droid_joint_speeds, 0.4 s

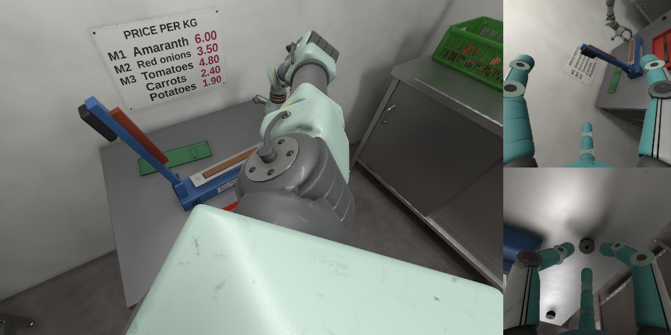R joints 56 87 -116 46 -57 58 -122, 171 -788 54, 0 0 -100, -68 -73 0, 40, tips 0 -28 147, 24 14 147, -24 14 147. L joints 89 52 -94 106 -16 48 141, 458 45 444, -9 -99 -7, -91 11 -41, 142, tips 0 82 147, 71 -41 147, -71 -41 147. Torso joints 483. Base. Head -73 51. Camera 47 -75 693, 19 -60 -77, -95 -30 0

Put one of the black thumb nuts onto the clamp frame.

[-0.35, -0.22, -0.01, -0.29, 0.50, -0.05, -0.25, 0.72, 0.000, 0.000, 0.000, 0.000, 0.000, 0.000, 0.000, 0.000, 0.000, 0.00, 0.00, 0.00, 0.00, 0.00, 0.00, 0.00, 0.00, 0.000, 0.000, 0.000, 0.000, 0.000, 0.000, 0.000, 0.000, 0.000, 0.000, 0.000, 0.000, 0.000, 0.00, 0.00]
